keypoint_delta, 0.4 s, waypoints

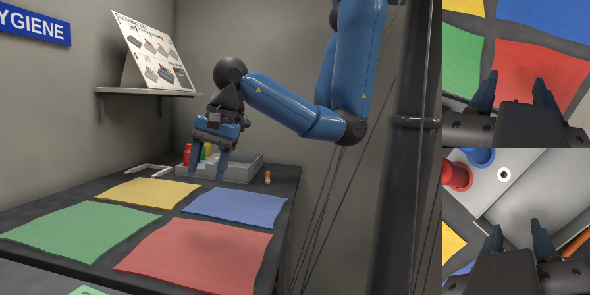R 31 190 1142, -16 96 21, 77 -1 64, 45. L -28 169 665, -20 98 6, 93 21 -29, 56. Base. Camera 312, 1 17 99, 100 -4 0

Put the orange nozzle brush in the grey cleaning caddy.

R571519481509498549535497499 L500500500 B500500500
